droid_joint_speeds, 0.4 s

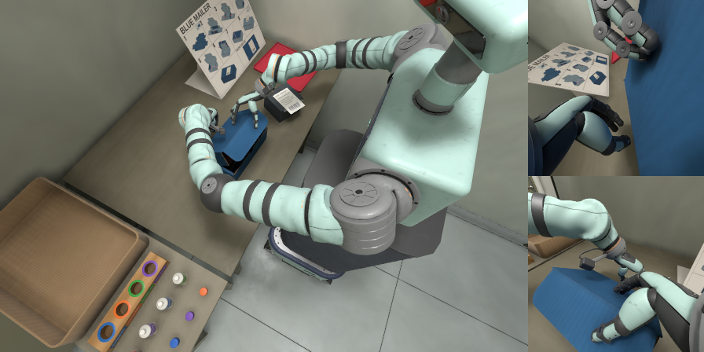R joints 44 38 -45 115 69 -78 99, 438 -11 908, -25 58 -78, 97 12 -23, 70, tips 13 0 105, 17 80 107, 4 86 105. L joints 66 24 -64 60 99 -52 -19, 570 -2 811, 1 -3 -100, -36 93 -3, 17, tips 13 -25 104, 18 -54 105, 3 -54 105. Torso joints 260. Base. Camera 173 421 1574, 16 -39 -91, -88 -47 5

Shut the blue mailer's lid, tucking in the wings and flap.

[0.02, -0.05, -0.03, -0.02, -0.04, -0.02, 0.04, 0.18, 0.000, 0.000, 0.000, 0.000, 0.000, 0.000, 0.000, 0.000, 0.000, 0.00, 0.00, 0.00, 0.00, 0.00, 0.00, 0.00, 0.79, 0.000, 0.000, 0.000, 0.000, 0.000, 0.000, 0.000, 0.000, 0.000, 0.000, 0.000, 0.000, 0.000]
